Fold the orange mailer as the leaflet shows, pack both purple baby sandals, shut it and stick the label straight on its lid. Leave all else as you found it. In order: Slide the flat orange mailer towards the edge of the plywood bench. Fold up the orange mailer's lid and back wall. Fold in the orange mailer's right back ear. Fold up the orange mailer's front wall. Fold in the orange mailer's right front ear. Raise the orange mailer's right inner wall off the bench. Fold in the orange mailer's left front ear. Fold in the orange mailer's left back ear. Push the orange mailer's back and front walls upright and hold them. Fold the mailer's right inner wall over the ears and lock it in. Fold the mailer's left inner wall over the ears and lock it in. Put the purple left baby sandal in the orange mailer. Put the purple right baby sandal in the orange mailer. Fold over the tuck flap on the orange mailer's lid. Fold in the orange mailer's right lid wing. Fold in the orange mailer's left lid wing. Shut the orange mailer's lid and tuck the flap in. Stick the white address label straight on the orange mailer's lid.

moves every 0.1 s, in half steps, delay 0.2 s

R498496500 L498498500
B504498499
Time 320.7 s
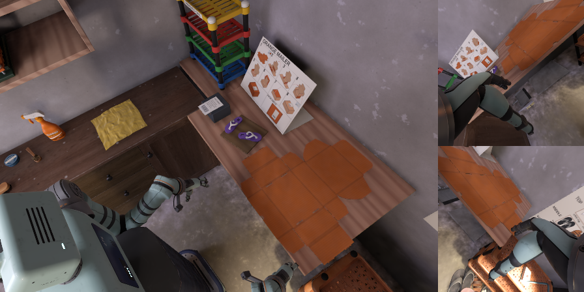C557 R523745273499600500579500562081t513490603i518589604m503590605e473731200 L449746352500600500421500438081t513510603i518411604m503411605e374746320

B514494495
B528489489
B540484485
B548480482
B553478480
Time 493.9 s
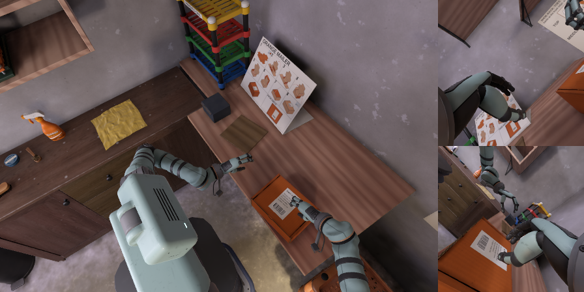C557 R545740326477591535450458576035t513516604i518564605m504563605e554690228 L501739377568565534441576474050t512491605i518429606m503429606e393733393

R568480434
R568480434
R565482438
R540488461
hold
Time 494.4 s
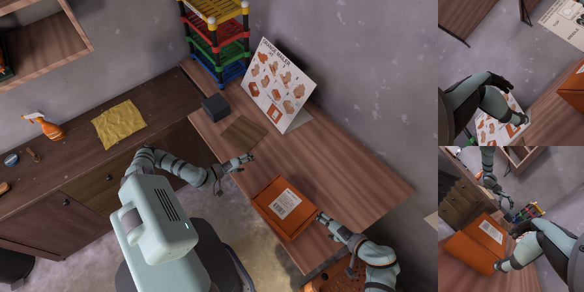C557 R567735306476590536450457575060t513503604i518576605m504576605e552687217 L501739377568565534441576474060t512497605i518425606m503424606e393734393

hold
L498496500
hold
hold
hold
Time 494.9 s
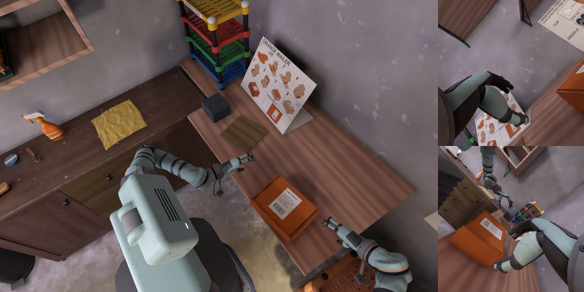C557 R568735305476591535450458575060t513503604i518576605m504576605e552687216 L501739377568565534441576474060t512497605i518425606m503424606e393734393

R496496501
hold
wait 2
R468504526500502500500
R436508551
R423508560500502500500 L498498500
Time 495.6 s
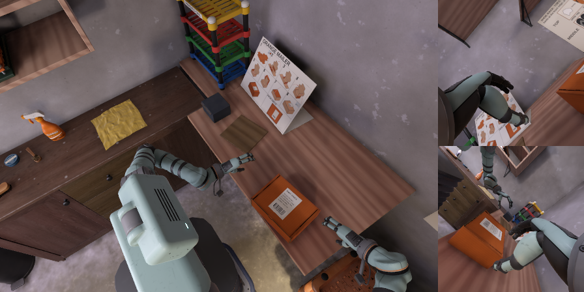C557 R568735306477591535450458576060t513503604i518576605m504576605e552687216 L501739377568565535441576474060t512497605i518425606m503424606e393733393

R423508560500504500500
R423510560
R425510559502502500500
R425508559502502500500
R425508559500504500500
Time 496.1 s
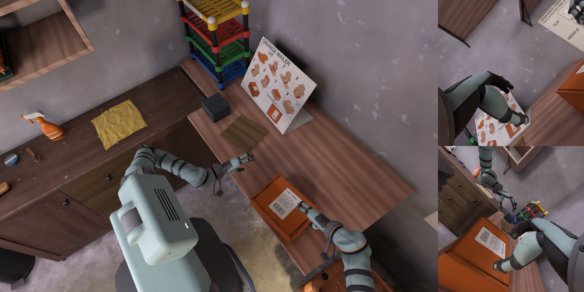C557 R547739322477591535452458577060t513503604i518576605m504576605e553689221 L501739377568565535441576474060t512497605i518425606m503424606e393733393

R425508559
R428510557502502500500
R447520544
R468528528
R486530513
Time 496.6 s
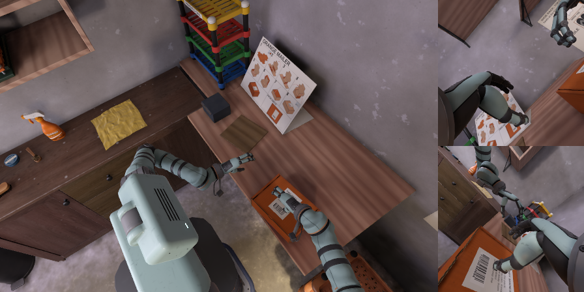C557 R528743338478591536454458578060t513503604i518576605m504576605e554689235 L501739377568565535441576474060t512497605i518425606m503424606e393734393

R496528501
R497526494
R495522493
R495516495
R497508496
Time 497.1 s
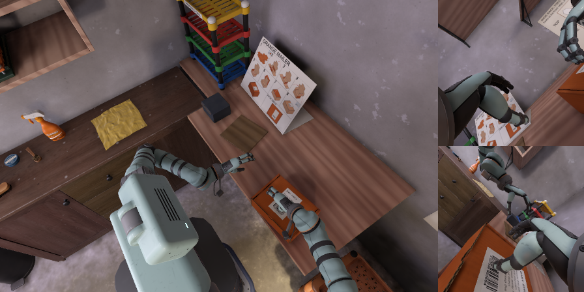C557 R524752341478590537454457578060t513503604i518576605m504576605e554696240 L501739377568565534441576474060t512497605i518425606m503424606e393733393

R495506497
R495506497
R493502497
R493494497t503497500
R493484495
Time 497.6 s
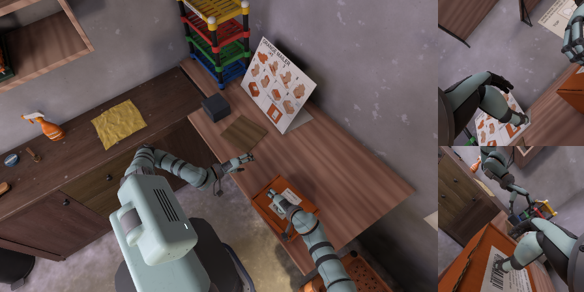C557 R524752340479591536454458578058t511505604i518576605m504576605e554695240 L501739377568565534441576474060t512497605i518425606m503424606e393733393

R496468489
R512448474t500500501
R533434458t499501500
R555450440500500500500t499501500
R569472429
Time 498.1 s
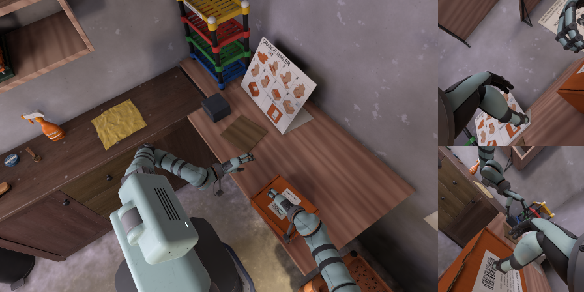C557 R527742335478591537454458578061t513502605i518576605m504576605e554688233 L501739377568565534441576474060t512497605i518425606m503424606e393733393

R577484426
R579486426
R579486426
R577486426
R577486426
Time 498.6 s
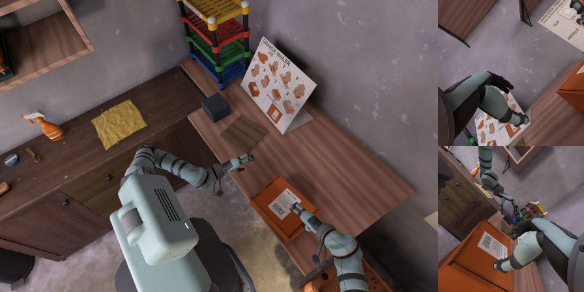C557 R546738317479590537454457578060t513503604i518576605m504576605e552687218 L501739377568565534441576474060t512497605i518425606m503424606e393733394

R571488429498500500500
R543490456
hold
R500498500
hold
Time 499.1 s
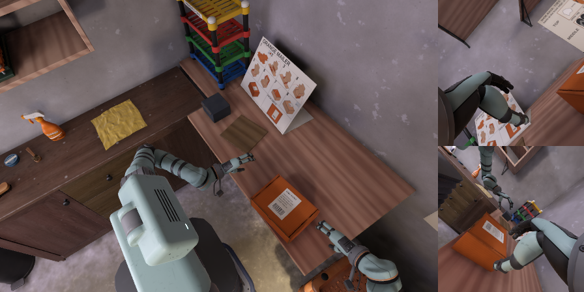C557 R562735301478590536454457578060t513503604i518576605m504576605e549686209 L501739377568565535441576474060t512497605i518425606m503424606e393733393

hold
hold
hold
hold
hold
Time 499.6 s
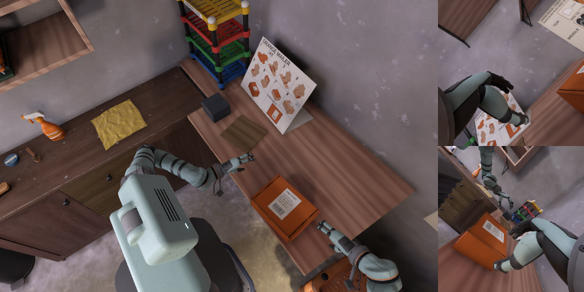C557 R562735302478591536454458578060t513503604i518576605m504576605e549686209 L501739377568565534441576474060t512497605i518425606m503424606e393733393

hold
hold
hold
hold
hold
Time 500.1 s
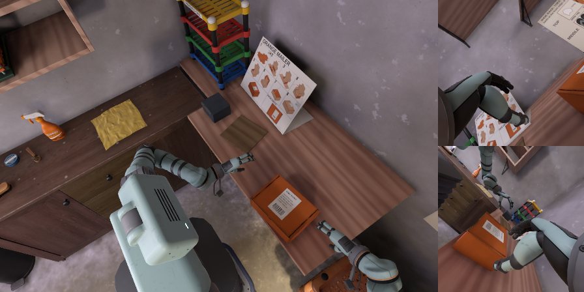C557 R562735302478591536454458578060t513503604i518576605m504576605e549686209 L501739377568565534441576474060t512497605i518425606m503424606e393733393

done
